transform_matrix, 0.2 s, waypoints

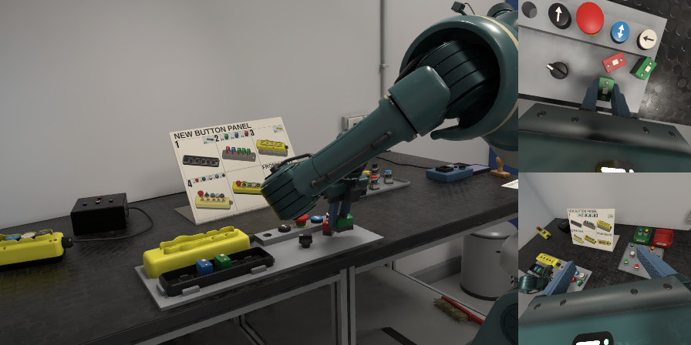R 428 -274 435, 82 35 -44, 39 -92 -1, 110. L 424 86 65, 29 -5 -95, -16 -99 0, 23. Base. Camera -307 857 459, 78 -58 -24, -60 -79 -7
right matrix: 0.411 0.390 0.824 0.428 0.167 -0.921 0.352 -0.274 0.896 -0.007 -0.443 0.435; gripper: 0.110
left matrix: 0.943 -0.158 0.293 0.424 -0.151 -0.987 -0.049 0.086 0.298 0.002 -0.955 0.065; gripper: 0.023
base: 0.000 0.000 0.000

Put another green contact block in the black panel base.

left matrix: 0.942 -0.159 0.296 0.447 -0.150 -0.987 -0.053 0.222 0.301 0.006 -0.954 0.084; gripper: 0.012
